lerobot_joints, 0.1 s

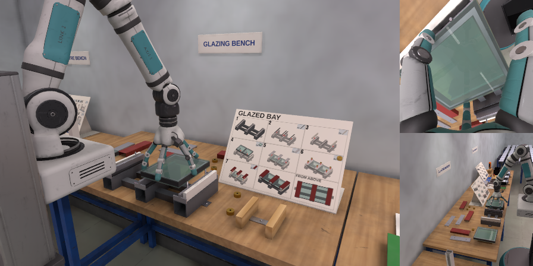R joints 19 13 139 0 28 -110, 389 -112 117, 1 0 -100, -1 100 0, 158, tips 0 -95 145, 112 -36 130, 53 75 145, -53 75 145, -106 -34 135. Torso joints 753. Base. Camera -305 -687 512, 80 52 -30, 54 -84 -2
{"j1.pos": 19.0, "j2.pos": 12.9, "j3.pos": 138.5, "j4.pos": 0.1, "j5.pos": 28.2, "j6.pos": -109.7, "grip.pos": 100, "thumb_x.pos": 0.0, "thumb_y.pos": -94.5, "thumb_z.pos": 144.6, "index_x.pos": 111.6, "index_y.pos": -36.3, "index_z.pos": 129.8, "middle_x.pos": 53.4, "middle_y.pos": 75.2, "middle_z.pos": 145.1, "ring_x.pos": -52.8, "ring_y.pos": 74.6, "ring_z.pos": 145.2, "little_x.pos": -106.4, "little_y.pos": -34.3, "little_z.pos": 135.0, "t1.pos": 752.7, "forward.pos": 0.0, "left.pos": 0.0, "turn_left.pos": 0.0}

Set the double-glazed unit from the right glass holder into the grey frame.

{"j1.pos": 18.8, "j2.pos": 13.2, "j3.pos": 138.7, "j4.pos": 0.0, "j5.pos": 27.3, "j6.pos": -109.4, "grip.pos": 98, "thumb_x.pos": 0.0, "thumb_y.pos": -47.3, "thumb_z.pos": 151.2, "index_x.pos": 111.9, "index_y.pos": -36.4, "index_z.pos": 129.6, "middle_x.pos": 31.9, "middle_y.pos": 38.1, "middle_z.pos": 152.7, "ring_x.pos": -32.2, "ring_y.pos": 38.4, "ring_z.pos": 151.9, "little_x.pos": -110.9, "little_y.pos": -35.4, "little_z.pos": 130.7, "t1.pos": 753.0, "forward.pos": 0.0, "left.pos": -0.1, "turn_left.pos": 0.0}
